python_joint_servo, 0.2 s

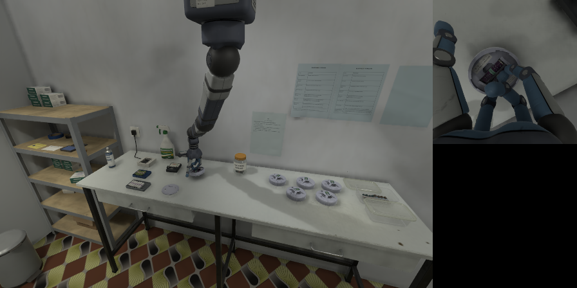R joints -39 32 37 0 -68 46, 348 284 47, 1 1 -100, 99 -11 1, 65, tips 0 -102 138, 10 0 148, 0 -21 94, 0 0 143. Torso joints 642. Base. Camera -659 -171 693, 88 27 -40, 28 -96 -2
arm.servo_j([-0.684, 0.556, 0.648, 0.002, -1.191, 0.795])
arm.gripper.move(0.065)
arm.move_thumb(0.000, -0.102, 0.138)
arm.move_index(0.010, 0.000, 0.148)
arm.move_middle(0.000, -0.021, 0.094)
arm.move_ring(0.000, 0.000, 0.143)
torso.move(0.642)
base.move(0.000, 0.000, 0.000)

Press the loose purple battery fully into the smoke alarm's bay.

arm.servo_j([-0.681, 0.559, 0.602, -0.001, -1.162, 0.793])
arm.gripper.move(0.066)
arm.move_thumb(0.000, -0.103, 0.138)
arm.move_index(0.005, -0.001, 0.146)
arm.move_middle(0.000, -0.020, 0.094)
arm.move_ring(-0.014, 0.001, 0.150)
